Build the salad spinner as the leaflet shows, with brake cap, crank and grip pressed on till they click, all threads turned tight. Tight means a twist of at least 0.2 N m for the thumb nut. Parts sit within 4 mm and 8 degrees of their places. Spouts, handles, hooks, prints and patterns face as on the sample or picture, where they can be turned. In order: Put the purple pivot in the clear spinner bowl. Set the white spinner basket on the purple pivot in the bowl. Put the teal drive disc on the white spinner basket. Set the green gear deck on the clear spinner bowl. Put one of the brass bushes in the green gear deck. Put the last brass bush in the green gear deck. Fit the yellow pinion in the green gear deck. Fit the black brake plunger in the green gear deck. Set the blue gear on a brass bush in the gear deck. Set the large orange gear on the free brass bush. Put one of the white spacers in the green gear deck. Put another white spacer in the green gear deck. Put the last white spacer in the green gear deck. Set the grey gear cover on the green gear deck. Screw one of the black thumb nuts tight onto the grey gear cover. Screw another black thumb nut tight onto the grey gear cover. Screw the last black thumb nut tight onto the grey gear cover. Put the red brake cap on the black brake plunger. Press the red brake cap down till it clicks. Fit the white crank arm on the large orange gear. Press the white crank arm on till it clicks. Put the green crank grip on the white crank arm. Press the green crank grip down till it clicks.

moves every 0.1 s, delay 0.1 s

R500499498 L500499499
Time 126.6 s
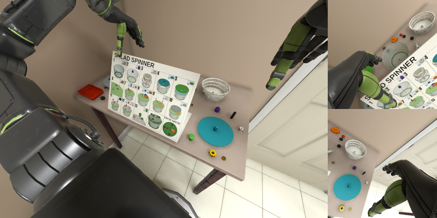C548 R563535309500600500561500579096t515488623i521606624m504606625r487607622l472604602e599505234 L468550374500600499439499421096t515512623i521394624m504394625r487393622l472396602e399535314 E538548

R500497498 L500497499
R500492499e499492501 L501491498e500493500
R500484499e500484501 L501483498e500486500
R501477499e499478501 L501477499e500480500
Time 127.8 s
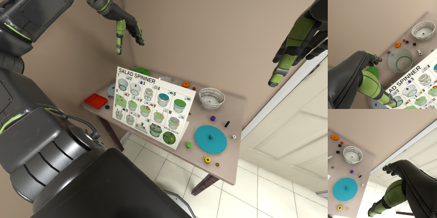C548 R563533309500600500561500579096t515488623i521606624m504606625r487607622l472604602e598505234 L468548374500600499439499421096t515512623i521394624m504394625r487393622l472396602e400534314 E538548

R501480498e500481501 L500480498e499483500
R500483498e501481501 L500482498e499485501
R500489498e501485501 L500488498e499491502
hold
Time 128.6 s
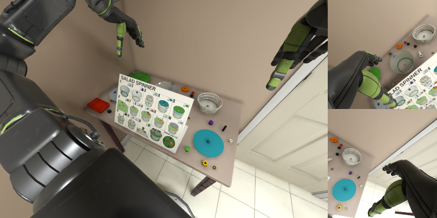C548 R563535309500600500561500579096t515488623i521606624m504606625r487607622l472604602e599505234 L468550374500600499439499421096t515512623i521394624m504394625r487393622l472396602e399536314 E538548

hold
L500499499
L498502500500499499500
L496505501499498499500
L495507501498497498500e498508500
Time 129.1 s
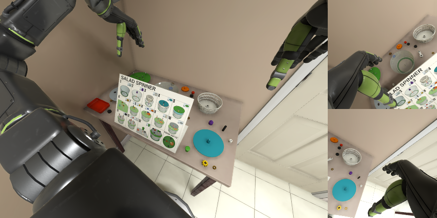C548 R563535309500600500561500579096t515488623i521606624m504606625r487607622l472604602e599505234 L467550374501600499439500421096t515512623i521394624m504394625r487393622l472396602e399537314 E538548

L495509502498496498500e497509499
L496511503498496497500e498514501
L498514503497496497500e500518504
L501516503497497497500e502520507
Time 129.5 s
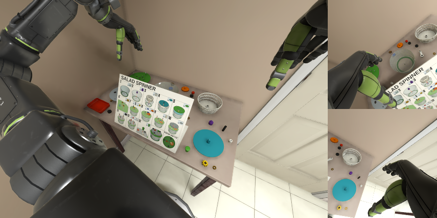C548 R563535309500600500561500579096t515488623i521606624m504606625r487607622l472604602e599505234 L465555376504600496443499418096t515512623i521394624m504394625r487393622l472396602e398542315 E538548

L505517503497497497500e504519509
L510517503497498497500e507520510
Re499499501 L515516503497499498500e510520512
L520514502498500499500e512518515
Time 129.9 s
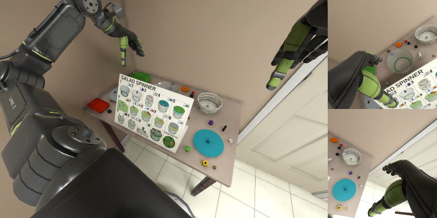C548 R563535309500600500561500579096t515488623i521606624m504606625r487607622l472604602e599505234 L468562377509599491447497415096t515512623i521394624m504394625r487393622l472396602e400550318 E538548

R500499498 L526511501499501499500e516515517
L529510500e518512517
L531506500500502501500e519508517
L532502499501503501500e519504516
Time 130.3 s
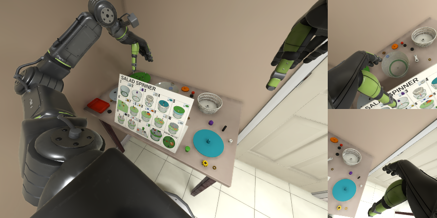C548 R563535309500600500562500579096t515488623i521606624m504606625r487607622l472604602e599505234 L478569379510599488446496416096t515512623i521394624m504394625r487393622l472396602e407557324 E538548

L532499498503503502500e522501517
L531496497504503503500e520497515
L529494496504503503500e518493513
L525493495504503503500e517494511
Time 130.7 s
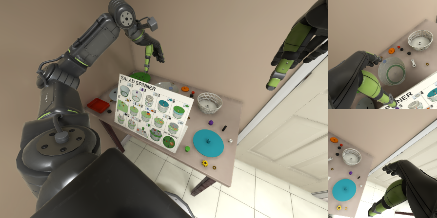C548 R563535308500600500561500579096t515488623i521606624m504606625r487607622l472604602e599505234 L491569379506599491442496418096t515512623i521394624m504394625r487393622l472396602e416557331 E538548

L522492496504502503500e516495510
L519492496504502502500e513492508
L515493496504501502500e510493506
L510494497503501502500e508495505
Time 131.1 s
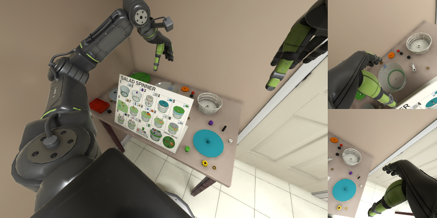C548 R562535309500600500561500579096t515488623i521606624m504606625r487607622l472604602e599505234 L501567378502600497440499420096t515512623i521394624m504394625r487393622l472396602e423554336 E538548

L506495497502501501500e506497503
L503497498e503499502
Le502500501
hold
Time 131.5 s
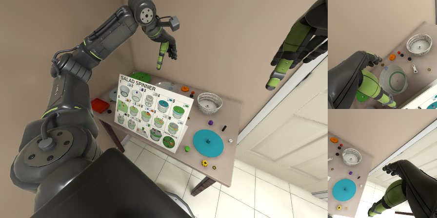C548 R562535309500600500561500579096t515488623i521606624m504606625r487607622l472604602e598504234 L504565377500600500439500421096t515512623i521394624m504394625r487393622l472396602e425553337 E538548

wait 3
L501497497
L501497496
hold
hold
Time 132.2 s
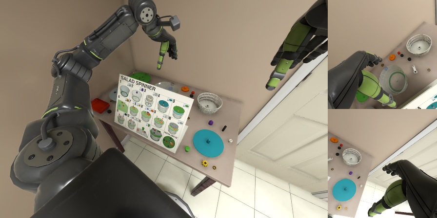C548 R562535309500600500561500579096t515488623i521606624m504606625r487607622l472604602e599504234 L504565377500600500439500421096t515512623i521394624m504394625r487393622l472396602e425553337 E538548

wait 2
R499500499501500502500
R496502499501500505500
R492505500501500508500
R489507501502501512500e504505500
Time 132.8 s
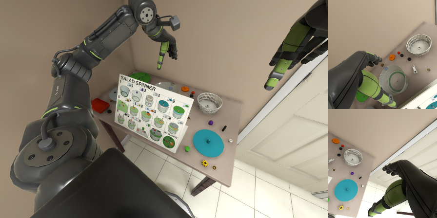C548 R561536309496600501561502579096t515488623i521606624m504606625r487607622l472604602e599505234 L504565377500600500439500421096t515512623i521394624m504394625r487393622l472396602e425553337 E538548

R485509502502502517500e506506499
R481509501502503521500e509510499
R477508501502504525500e511513499
R474506500502505529500e511514498
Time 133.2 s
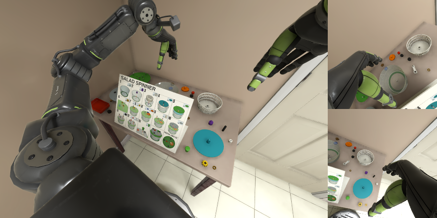C548 R554540310473596504562514578096t515488623i521606624m504606625r487607622l472604602e602508234 L504565377500600500439500421096t515512623i521394624m504394625r487393622l472396602e425553337 E538548

R471503500500507533500e513516498
R470499499498509537500e513517497
R471494498496511541500e515520495
R473488498494513544500e515523495
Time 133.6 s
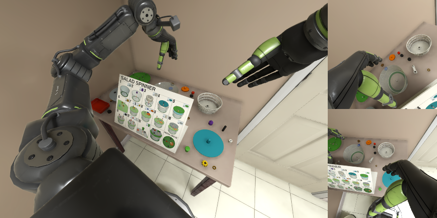C548 R540541311432573509555543571096t515488623i521606624m504606625r487607622l472604602e607515232 L504565377500600500439500421096t515512623i521394624m504394625r487393622l472396602e425553337 E538548

R477481499491515548500e515524494
R484476500488516551500e515525492
R493471501484517553500e515526491
R504469504480518555500e514527490
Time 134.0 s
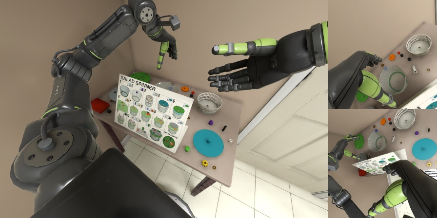C548 R529531312404514522524581554096t515488623i521606624m504606625r487607622l472604602e614524229 L504565377500600500439500421096t515512623i521394624m504394625r487393622l472396602e425553337 E538548

R515469507477518557500e514528488
R527473510475518559500e513528486
R539479512473518560500
R549488513472517561500
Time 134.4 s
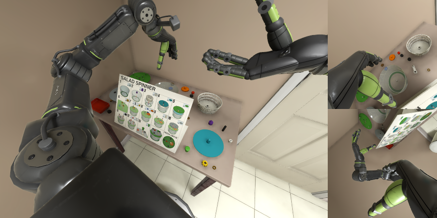C548 R535516317430452553459587526096t515488623i521606624m504606625r487607622l472604602e619535224 L504565377500600500439500421096t515512623i521394624m504394625r487393622l472396602e425553337 E538548

R557498513471517562500
R563511512471517563500
R567524509472517563500
R567537504474518562500e505526481
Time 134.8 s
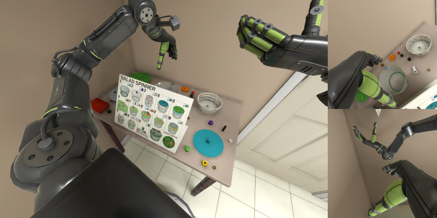C548 R562515325501450586406529517096t515488623i521606624m504606625r487607622l472604602e623546216 L504565377500600500439500421096t515512623i521394624m504394625r487393622l472396602e425553337 E538548

R564548498476519560500e503522480
R560556491477520559500e502520479
R554563484479522556500e501519479
R546567477480524553500e500517480
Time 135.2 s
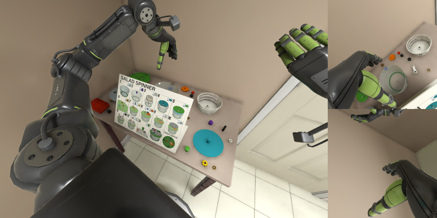C548 R592538325548509587423455546096t515488623i521606624m504606625r487607622l472604602e625556207 L504565377500600500439500421096t515512623i521394624m504394625r487393622l472396602e425553337 E538548

R538568471482525549500e499514482
R531567465483526545500e499511481
R524564460484527540500e498511482
R517558457485527535500e498508483
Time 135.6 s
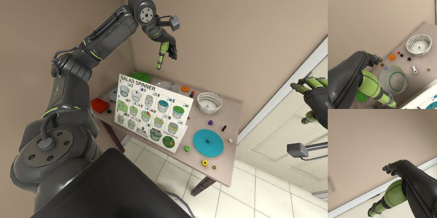C548 R609570312546567559490438578096t515488623i521606624m504606625r487607622l472604602e625563197 L504565377500600500439500421096t515512623i521394624m504394625r487393622l472396602e425553337 E538548

R512553456485526530500
R507548456486525526500
R504540457487524522500
R501533459488522518500
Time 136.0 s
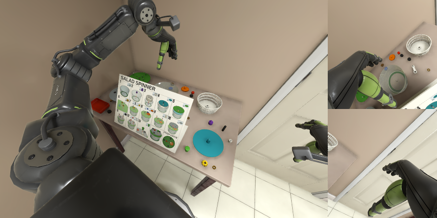C548 R614595292523593527547465581096t515488623i521606624m504606625r487607622l472604602e624566190 L504565377500600500439500421096t515512623i521394624m504394625r487393622l472396602e425553337 E538548

R500527463489519514500
R499522467490516511500
R498517473492513508500
R498511479494511506500
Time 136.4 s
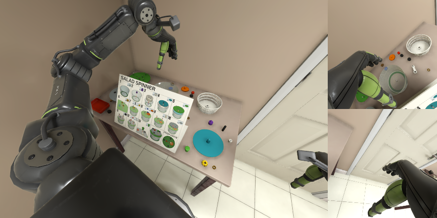C548 R613608275506600507574491567096t515488623i521606624m504606625r487607622l472604602e623568185 L504565377500600500439500421096t515512623i521394624m504394625r487393622l472396602e425553337 E538548

R498507485495507504500 L499499499
R499503491497504502500
R499501496
hold
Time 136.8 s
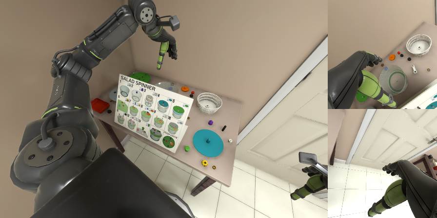C548 R612612268500600500582500557096t515488623i521606624m504606625r487607622l472604602e623568184 L504565377500600500439500421096t515512623i521394624m504394625r487393622l472396602e425553337 E538548

hold
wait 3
R500498498
hold
hold
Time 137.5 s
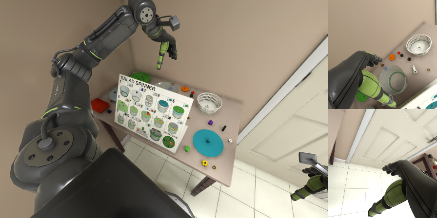C548 R612612268500600500582500557096t515488623i521606624m504606625r487607622l472604602e623568183 L504565377500600500439500421096t515512623i521394624m504394625r487393622l472396602e425553337 E538548

hold
B502503501
B506513503
B513527506
B519539509
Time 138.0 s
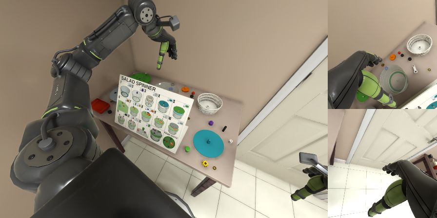C548 R612612269500600500582500557096t515488623i521606624m504606625r487607622l472604602e622568185 L504564378500600500439500421096t515512623i521394624m504394625r487393622l472396602e424553339 E538548

B523548511
B525552512
R499499500 B524551512
B521545510
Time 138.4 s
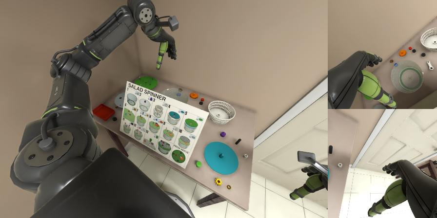C548 R612612269500600500582500558096t515488623i521606624m504606625r487607622l472604602e623568184 L503565378500600500439500421096t515512623i521394624m504394625r487393622l472396602e424553337 E538548

B517535508
R502499494 B511523505
B505510503
B507505502
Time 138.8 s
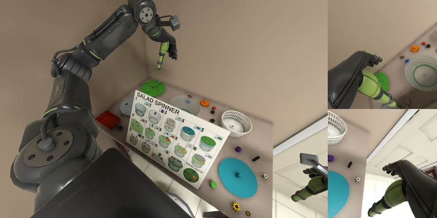C548 R613612267500600499582500557096t515488623i521606624m504606625r487607622l472604602e624567181 L504565376500600499439500421096t515512623i521394624m504394625r487393622l472396602e426552335 E538548

B518510504
B531519507
B541526510
B547531512
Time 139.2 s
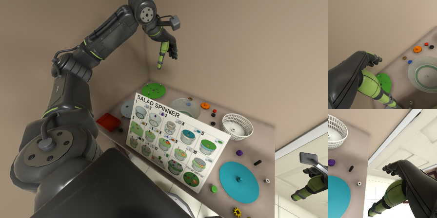C547 R612612270500600501582500557096t515488623i521606624m504606625r487607622l472604602e622568188 L504563378500600501439501421096t515512623i521394624m504394625r487393622l472396602e425553342 E538548

B548532512
B545529511
B537524509
B526517507
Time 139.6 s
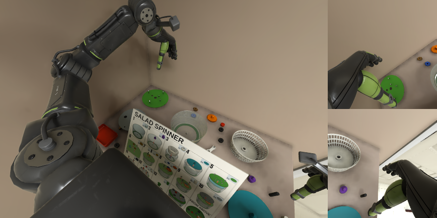C548 R612612268500600499582501557096t515488623i521606624m504606625r487607622l472604602e623568181 L504566377500600499439499421096t515512623i521394624m504394625r487393622l472396602e425553335 E538548

B513508504
hold
hold
hold
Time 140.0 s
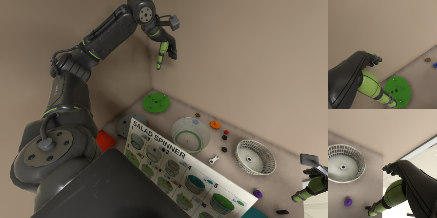C548 R612612267500600500582500557096t515488623i521606624m504606625r487607622l472604602e622567181 L504565376500600500439500421096t515512623i521394624m504394625r487393622l472396602e424552335 E538548

hold
hold
hold
hold
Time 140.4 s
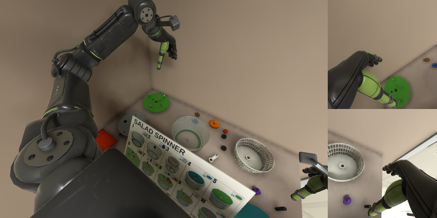C548 R612612268500600500582500557096t515488623i521606624m504606625r487607622l472604602e623568184 L504565377500600500439500421096t515512623i521394624m504394625r487393622l472396602e425553338 E538548

hold
hold
hold
E490503
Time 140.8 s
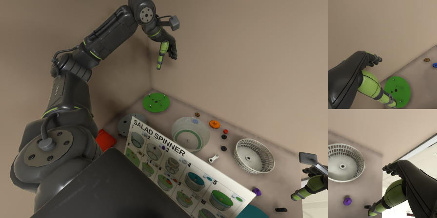C548 R612612268500600500582500557096t515488623i521606624m504606625r487607622l472604602e623568183 L504565377500600500439500421096t515512623i521394624m504394625r487393622l472396602e425553337 E538548

E465510
E433519
E408526
E402528
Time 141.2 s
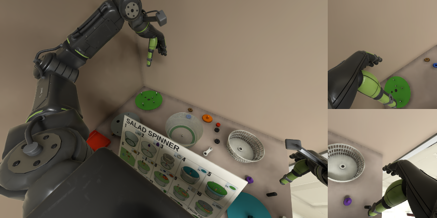C550 R607612282500600500575500567096t515488623i521606624m504606625r487607622l472604602e627567199 L486564377500600500448500414096t515512623i521394624m504394625r487393622l472396602e412552328 E531550

E419523
L500499499 E450514
hold
hold
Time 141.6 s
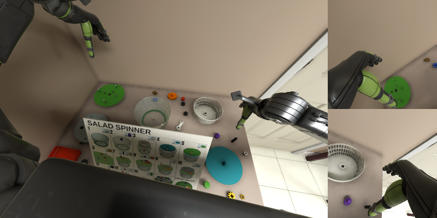C556 R581609317500600500546500589096t515488623i521606624m504606625r487607622l472604602e630565247 L435562364500600500482500402096t515512623i521394624m504394625r487393622l472396602e383550292 E510556

hold
hold
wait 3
Rr500497501
Ri501500500m501500500r500476499l501488505
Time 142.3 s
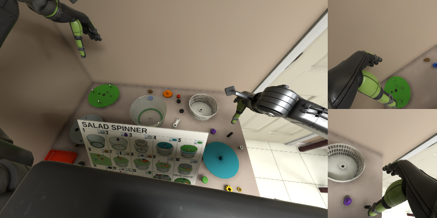C556 R579609320500600500544500590096t515488623i521606624m504606625r487607622l472604602e629565251 L431562362500600500485500401096t515512623i521394624m504394625r487393622l472396602e381550289 E509556

Ri502500500m502500500r501442481l505457504
Ri502500500r502442455l507438480
Rr503465451l505452456
Rl502481460
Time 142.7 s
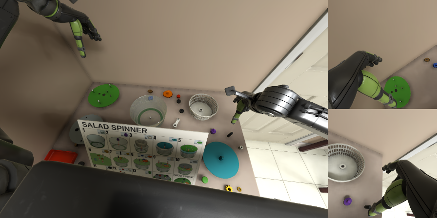C556 R579609320500600500544500590096t515488623i523605624m506606625r489543589l478546594e629565251 L431562362500600500485500401096t515512623i521394624m504394625r487393622l472396602e381550289 E509556

Rl501499477
Rl501500495
Rt500508501i500489501m500492500r500501496l500501496
R498501498t500512501i500485501m500488500
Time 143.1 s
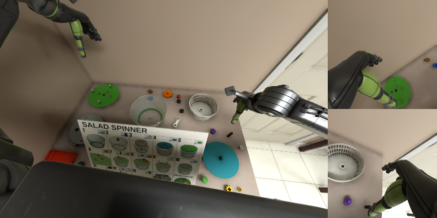C556 R579609320500600500544500590096t515488623i523605625m506606625r490539570l479538562e629565251 L431562362500600500485500401096t515512623i521394624m504394625r487393622l472396602e381550289 E509556

R497503497t500514501i501487500m500488500l500501498
R495505496500499500500t500512500i501489500m500488500
R493507495t500513500i500488500m500488500
R492509494500499500500t500513500i500488500m500488500
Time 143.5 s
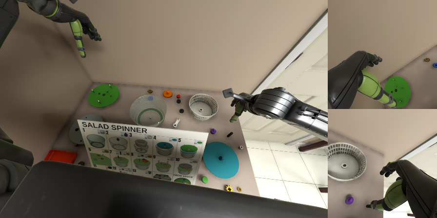C556 R577611319500600500543500590068t515505624i524586625m506589625r490540566l479539560e629566251 L431562362500600500485500401096t515512623i521394624m504394625r487393622l472396602e381550289 E509556

R492510494500499500500t500512500i500489500m501488500
R492510494500499500500t500509500i500495500m501490500
R492509494500499500500t500502500i500497500m500495500
R492509494t500502500m500497500
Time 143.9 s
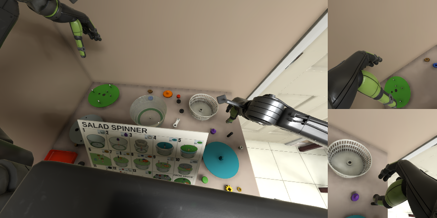C556 R573616317500600500542500591041t515519624i524574625m507575625r490540566l479539560e628568252 L431562362500600500485500401096t515512623i521394624m504394625r487393622l472396602e381550289 E509556

R492509495500499500500t500505499i500495499m500497499r500500499
R493510495500498500500t500501500i500499500m500499500
R493510495t500501500
R493511495t500499500
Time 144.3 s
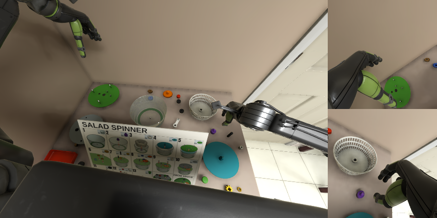C556 R570620315500600500540500592036t515521624i524571625m506573625r490540566l479539560e627571253 L431562362500600500485500401096t515512623i521394624m504394625r487393622l472396602e381550289 E509556

R494512495500499500500
R495513496
R496515497501499501500
R497519497
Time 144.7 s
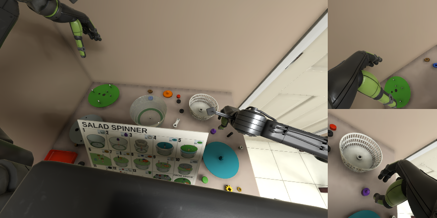C556 R567626314500600500539500592037t515521624i524572625m506573625r490540566l479539560e626575254 L431562362500600500485500401096t515512623i521394624m504394625r487393622l472396602e382550289 E509556

R499521497
R499518498
R500513499
R500506499e499500502
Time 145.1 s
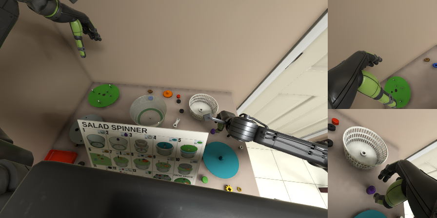C556 R567634313500600500538500592037t515521624i524572625m506573625r490540566l479539560e625578253 L431562362500600500485500401096t515512623i521394624m504394625r487393622l472396602e381550289 E509556

hold
hold
hold
R501504499
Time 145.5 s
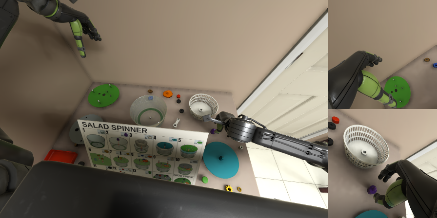C556 R567635313500600500538500592037t515521624i524572625m506573625r490540566l479539560e624578253 L431562362500600500485500401096t515512623i521394624m504394625r487393622l472396602e382550289 E509556

R502510499
R502517499
R501521499500499499500
R501521499
